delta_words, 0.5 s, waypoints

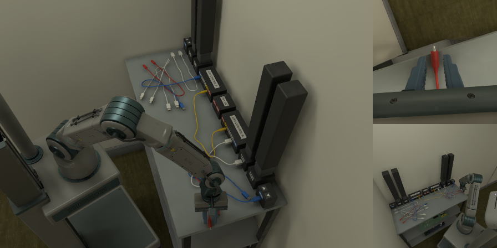R 86 1130 460, 2 96 -28, -100 0 -7, 25. Base. Camera 1168, 0 78 62, 100 0 0

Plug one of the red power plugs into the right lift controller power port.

R down 21 away 1 tipaway 1 B500500500
